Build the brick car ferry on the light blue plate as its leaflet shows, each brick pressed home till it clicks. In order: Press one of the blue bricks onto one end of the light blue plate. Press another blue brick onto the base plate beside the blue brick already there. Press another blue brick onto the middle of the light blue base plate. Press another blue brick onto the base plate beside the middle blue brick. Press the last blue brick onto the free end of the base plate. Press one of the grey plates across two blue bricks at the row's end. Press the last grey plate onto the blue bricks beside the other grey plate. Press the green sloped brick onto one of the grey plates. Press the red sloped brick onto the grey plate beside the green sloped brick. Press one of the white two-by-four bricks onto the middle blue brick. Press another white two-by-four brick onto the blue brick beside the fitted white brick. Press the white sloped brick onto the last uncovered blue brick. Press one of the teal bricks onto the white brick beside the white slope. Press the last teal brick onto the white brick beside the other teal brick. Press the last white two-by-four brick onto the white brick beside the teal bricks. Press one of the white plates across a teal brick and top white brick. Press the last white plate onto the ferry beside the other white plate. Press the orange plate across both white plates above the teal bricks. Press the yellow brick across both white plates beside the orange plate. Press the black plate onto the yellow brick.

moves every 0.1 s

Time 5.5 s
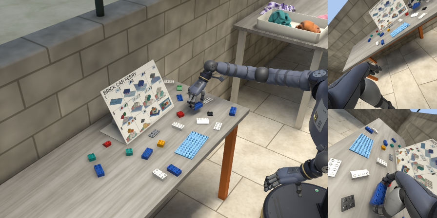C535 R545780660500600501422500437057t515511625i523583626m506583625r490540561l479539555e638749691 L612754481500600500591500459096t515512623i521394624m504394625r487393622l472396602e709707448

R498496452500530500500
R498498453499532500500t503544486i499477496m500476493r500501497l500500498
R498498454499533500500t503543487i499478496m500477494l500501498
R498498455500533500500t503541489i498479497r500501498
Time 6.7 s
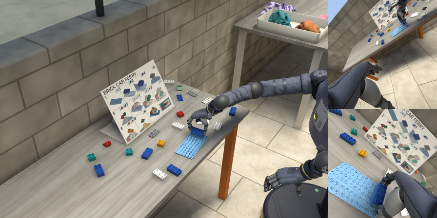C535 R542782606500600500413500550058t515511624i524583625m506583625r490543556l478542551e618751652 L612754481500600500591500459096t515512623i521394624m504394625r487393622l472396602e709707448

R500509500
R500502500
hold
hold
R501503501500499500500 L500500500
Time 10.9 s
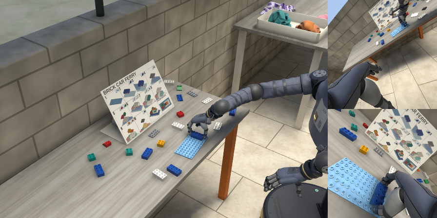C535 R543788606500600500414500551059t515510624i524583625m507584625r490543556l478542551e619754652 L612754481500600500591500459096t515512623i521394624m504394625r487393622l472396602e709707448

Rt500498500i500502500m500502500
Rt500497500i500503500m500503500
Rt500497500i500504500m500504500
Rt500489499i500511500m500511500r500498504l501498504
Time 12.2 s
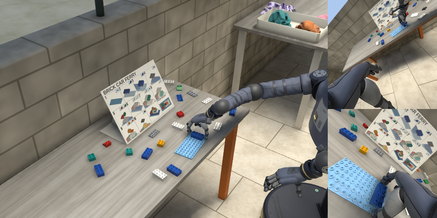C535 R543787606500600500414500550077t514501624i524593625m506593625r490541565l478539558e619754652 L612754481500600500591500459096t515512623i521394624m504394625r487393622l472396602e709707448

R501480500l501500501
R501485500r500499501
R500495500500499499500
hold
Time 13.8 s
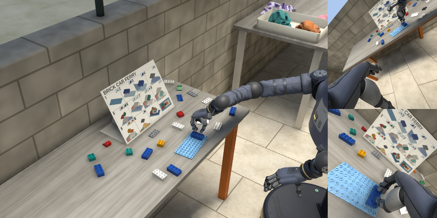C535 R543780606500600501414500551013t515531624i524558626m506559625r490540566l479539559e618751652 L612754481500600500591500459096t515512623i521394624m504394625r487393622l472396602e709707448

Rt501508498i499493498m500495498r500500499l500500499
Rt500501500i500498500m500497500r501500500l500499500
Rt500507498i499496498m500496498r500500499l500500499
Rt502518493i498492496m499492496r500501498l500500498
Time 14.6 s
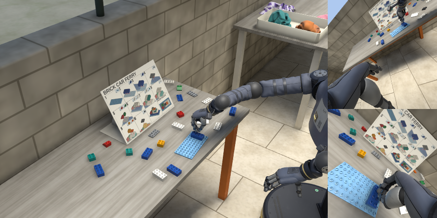C535 R543780606500600501414500551000t515541623i523554625m506554624r490540565l478539559e618751652 L612754481500600500591500459096t515512623i521394624m504394625r487393622l472396602e709707448

hold
R500500500i500501500
R500503500
R500506500
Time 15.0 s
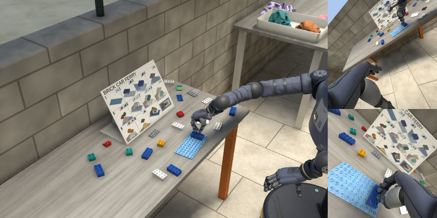C535 R543781606500600501414500551004t515537625i524556625m506556626r490541566l478539560e618751652 L612754481500600500591500459096t515512623i521394624m504394625r487393622l472396602e709707448

R500507500
R500507500
R500507500
R500508500
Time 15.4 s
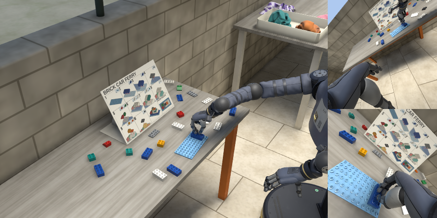C535 R543784606500600501414500551004t515537625i523556625m506556625r490541566l478539560e618752651 L612754481500600500591500459096t515512623i521394624m504394625r487393622l472396602e709707448

R501510500
R501514500
R501515500
Ri501502501
Rt499501499
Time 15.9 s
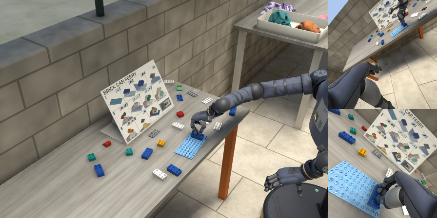C535 R543784606498600501414498551004t515536625i523555625m506555625r490541566l478539560e618753652 L612754481499600500591501459096t515512623i521394624m504394625r487393622l472396602e709707448

Rm500502501
hold
R501515500t499502499
R501516500i501503501
R501517500i501504502m501503502
R501518500t499503499
Rm500502501
Rt500506498i500501500m500499500r500500499l501500499
Rt501508498i500499499m500498499r500500497l501500497
R501519500500500497500m500498499
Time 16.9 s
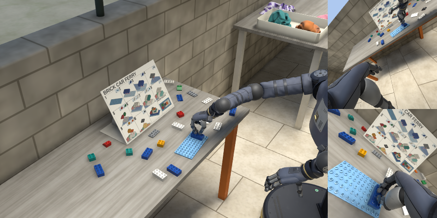C535 R543784606497600501414497551004t515536624i523555624m506554624r490541565l479539559e618753652 L612754481499600500591501459096t515512623i521394624m504394625r487393622l472396602e709707448

R501518500r500500497
Rr500500497l500500498
R500519501t501506498
R500520501r500501498l500501498
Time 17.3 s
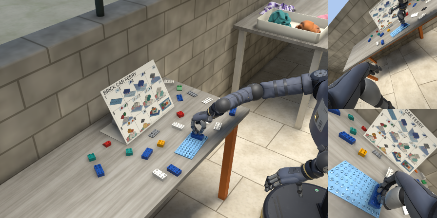C535 R543784605498600500414498551002t515537624i523554624m506553624r490540562l479539556e618753651 L612754481499600500591501459096t515512623i521394624m504394625r487393622l472396602e709707448

R500521501r500501498
Rt500507498l500501498
Rt500509497i500500501m499500500r500501498
Rt500510497i500499501m500499500
Rt500511496r499501498l500501499
R502521501t500512496i500498500m500498499l500501499
Rr500501498l500501498
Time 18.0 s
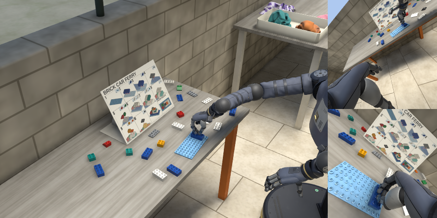C535 R542784605496600500414497551000t516537624i523553623m506551623r490542558l478541553e619754652 L612754481499600500591501459096t515512623i521394624m504394625r487393622l472396602e709707447

R502522500t500511497i500499500m499500500
R502523501t500510497m500501501r500501498
R501524501t500509497i500500501
R501525501t500508498
Rt500507498i500501501m500501500
Rt500506498i500502501m500502500
Rt500505499m500502501r500499501
Rt500504499i501503502m500502501r500499502l501499501
R502522501
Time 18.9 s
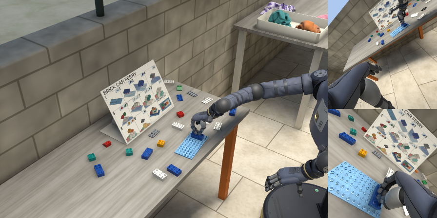C535 R542785605496600500414497551000t515538624i522552623m506552623r490542557l478541552e619754652 L613754481499600500591501459096t515512623i521394624m504394625r487393622l472396602e709707448

R501510501500500498500t500495501i502512504m501511503l500500501
R500497500500500500500t499476502i503524505m501528504r500500502l501499505e499495503
R499492500t499463500i502534503m501539502r500498506l500499504
R500491500t500467499i500533500m500532500r500499504
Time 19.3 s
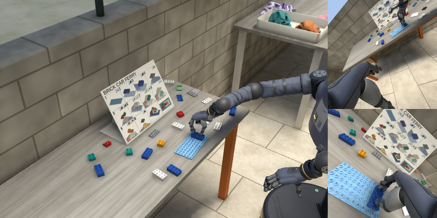C535 R542783605496600500414497551042t515519626i525574628m507577627r490542560l479540556e618752652 L611754481500600500591500459096t515512623i521394624m504394625r487393622l472396602e709707448

R501494500t500480498i499521498m500518498l500500502
Rr500500502
Rl500500502
Rr500500502
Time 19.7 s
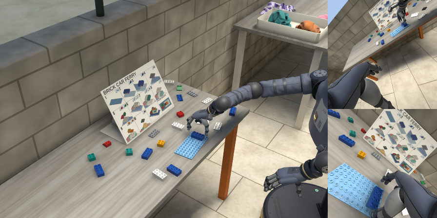C535 R542781605497600500414497551081t515499624i524594626m507595625r490541564l479540558e618751652 L612754481500600500591500459096t515512623i521394624m504394625r487393622l472396602e709707448

Rr500500502
Rl500500501
hold
hold
Rl501499501
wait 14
Rt505503501i500503499
Rt530519500i501517495m500509500r500499507l500500501
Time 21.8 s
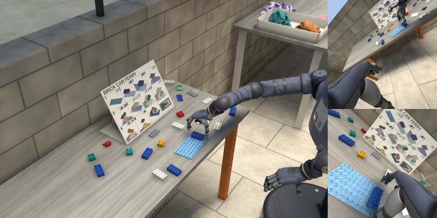C535 R542781605497600500414497551081t516499624i524595626m507595625r490541566l479539560e618751652 L612754481500600500591500459096t515512623i521394624m504394625r487393622l472396602e709707448

Rt553546488i501531487m499526497r499507532l499500514
Rt553570469i502539478m498541490r494547553l492521540
Rt521581455i502533476m498543482r494592534l482564537
Rt491565460m498532480r494592503l480578513
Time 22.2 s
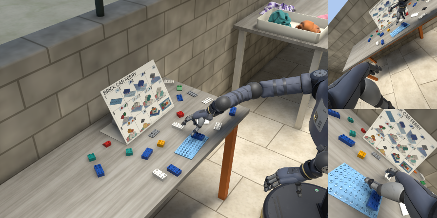C535 R542781605497600500414497551055t578565598i526635605m505635617r487582621l473558600e618751652 L612754481500600500591500459096t515512623i521394624m504394625r487393622l472396602e709707448

Rt481538475m499515489l484561488
Rt487513493i499498502m500503497r499519487l494526485
Rt496494505i493477520m499481512r500495503l498506495
Rt493478513i489445530m499428517r502456517l502485510
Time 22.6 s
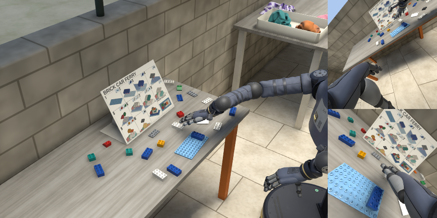C535 R542781605497600500414497551026t559601576i525638603m504645609r483638604l457619589e618751652 L612754481500600500591500459096t515512623i521394624m504394625r487393622l472396602e709707448

Rt483464513i492419523m501401483r505413498l512442511
Rt471456502i496431509m503418456r506414462l519423481
Rt471463494i500459498r505447451l516440461
Rt480476495i501486498l510476461
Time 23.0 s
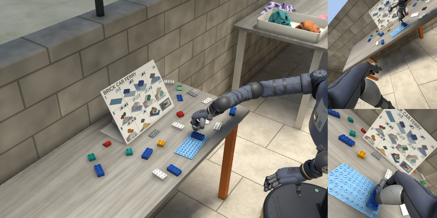C535 R542781605497600500414497551000t533557585i516556626m506544581r489542581l474541578e618751652 L612754481500600500591500459096t515512623i521394624m504394625r487393622l472396602e709707448

Rt490490495i500496499r501498490
Rt496495498i500498500m500500497r501500494l501500495
R501500500501500503500t497497498i500495499r500500495l501500498
R502501500502500507500
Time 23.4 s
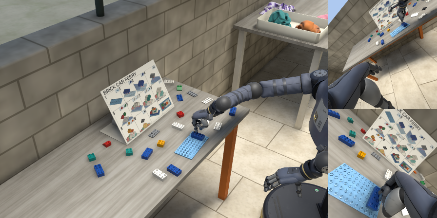C535 R542781605495600501414495551000t522545581i517551626m506543575r490540568l477539560e618752653 L612754481500600500591500459096t515512623i521394624m504394625r487393622l472396602e709707448

R503502500503500510500
R503502500503500511500
R503502501503500511500
R504502501503500511500
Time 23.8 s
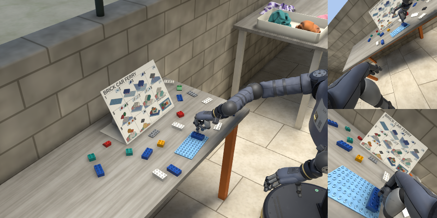C535 R543782606481598505416481551000t521544580i517547624m506543574r490540566l478538560e620755656 L612754481500600500591500459096t515512623i521394624m504394625r487393622l472396602e709707448

R503503500503500508500
R501506500
R500508500500500501500
R500508500
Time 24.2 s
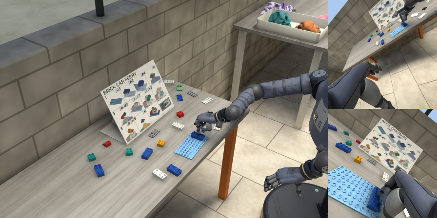C535 R544784606472596508418471550000t521544580i517547624m506543574r490540566l478538560e621758657 L612754481500600500591500459096t515512623i521394624m504394625r487393622l472396602e709707448

R500506500
R500509500
R500511500i500502501
R500514500
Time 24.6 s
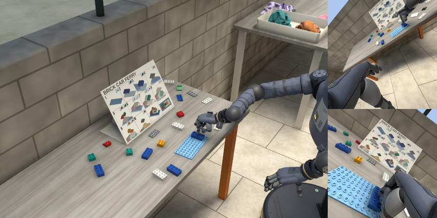C535 R544785606470595508419470550000t521544580i517547624m506543574r490540566l478538560e622758657 L612754481499600500591501459096t515512623i521394624m504394625r487393622l472396602e709706447

R499515501i500502501
hold
hold
R499518501
R499521501
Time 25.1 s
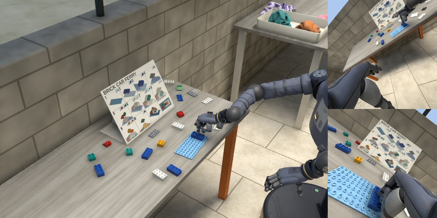C535 R544785606469595508419469550000t521544580i517547624m506543574r490540566l478538560e622759657 L612754481499600500591501459096t515512623i521394624m504394625r487393622l472396602e709707448

R499523501i499503501e501504500
R498525501
hold
R498526502
hold
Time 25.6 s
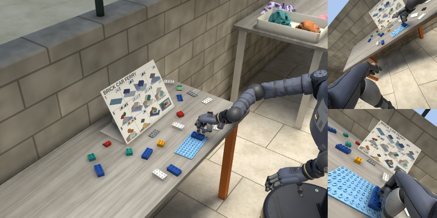C535 R544785605468594508419468550000t521544580i517549625m506543574r490540566l478538560e622758658 L613754481499600500591501459096t515512623i521394624m504394625r487393622l472396602e709707448

hold
R497527502
R497529502
R497530502i500501500
R497531502
hold
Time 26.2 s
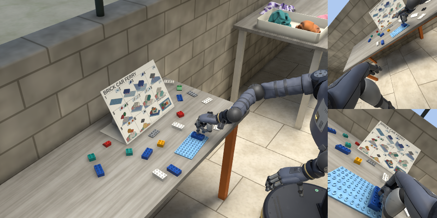C535 R544785605467594508420468550000t521544580i517549625m506543574r490540566l478538560e622758658 L613753481499600500591501459096t515512623i521394624m504394625r487393622l472396602e709707447

R498531502i500502501
R498523501i499504501
R498514501i499503501
R497502502i500501500
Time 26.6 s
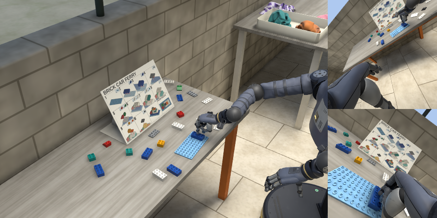C535 R544785605470595508419470550000t521544580i517549625m506543574r490540566l478538560e621758657 L612754481499600500591501459096t515512623i521394624m504394625r487393622l472396602e709707448

R497491502500500496500i499502501
R497484503499501493500i500502501
R498481504497501490500i501497499
R498484504496500488500i501496499
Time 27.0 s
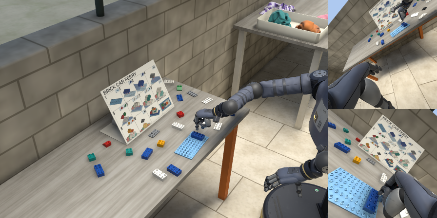C535 R543778607481598506416481551000t521544580i517549625m506543574r490540566l478538560e620754656 L612754481499600500591500459096t515512623i521394624m504394625r487393622l472396602e709707447

R497486504496500488500i500497499
R496485504497500488500e494482494
R497486504497500488500e494481494
R499491503498500493500e497490497
